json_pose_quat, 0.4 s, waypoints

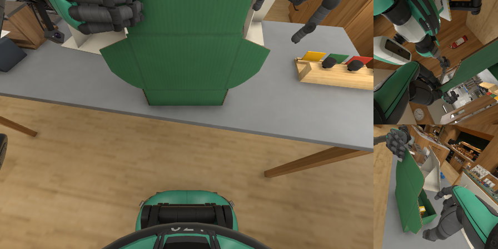R 484 -171 255, 0 33 -94, 67 70 25, 49, tips 15 0 124, 21 93 125, 6 35 72, -10 34 66, -20 35 59. L 466 88 274, 29 -95 -14, 96 29 2, 5, tips 15 -36 125, 21 -53 126, 4 -58 125, -12 -59 122, -28 -60 109. Base. Head 0 47. Camera 189 0 395, 46 0 -89, 0 -100 0
{"right": {"position": [0.484, -0.171, 0.255], "rotation": [0.058, -0.352, -0.920, -0.159], "gripper": 0.049, "thumb": [0.015, 0.000, 0.124], "index": [0.021, 0.093, 0.125], "middle": [0.006, 0.035, 0.072], "ring": [-0.010, 0.034, 0.066], "little": [-0.020, 0.035, 0.059]}, "left": {"position": [0.466, 0.088, 0.274], "rotation": [0.532, 0.456, 0.600, -0.387], "gripper": 0.005, "thumb": [0.015, -0.036, 0.125], "index": [0.021, -0.053, 0.126], "middle": [0.004, -0.058, 0.125], "ring": [-0.012, -0.059, 0.122], "little": [-0.028, -0.060, 0.109]}, "base": [0.000, 0.000, 0.000], "head": [0.001, 0.819]}

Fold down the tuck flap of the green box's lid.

{"right": {"index": [0.021, 0.094, 0.125], "middle": [0.006, 0.036, 0.073], "little": [-0.020, 0.036, 0.060]}, "left": {"position": [0.471, 0.088, 0.273], "rotation": [0.525, 0.451, 0.606, -0.392], "gripper": 0.000, "thumb": [0.016, -0.043, 0.123], "index": [0.021, -0.050, 0.124], "middle": [0.004, -0.052, 0.125], "ring": [-0.012, -0.050, 0.122], "little": [-0.028, -0.052, 0.109]}, "head": [0.003, 0.818]}
